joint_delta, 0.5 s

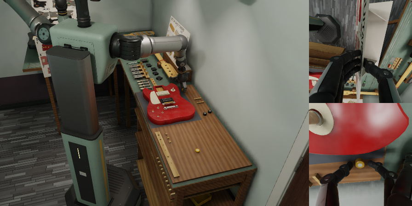R joints 82 35 -125 58 -49 4 86, 629 -410 31, 11 -12 -99, 82 57 2, 35, tips 0 -27 145, 23 102 129, 0 25 146, -23 103 129. L joints 158 62 -147 118 -84 22 -3, 433 414 401, 6 5 -100, 72 69 8, 0, tips 0 9 144, 23 -7 146, 0 -6 146, -23 -6 145. Torso joints 867. Base. Camera -1059 -747 1122, 77 26 -59, 33 -94 2

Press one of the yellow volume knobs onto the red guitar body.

R498500500499503500500493t500505500i500500501m500496500r500500500 L500498501500500500501500t500478487i500513494m500514493r500514493 B500500500
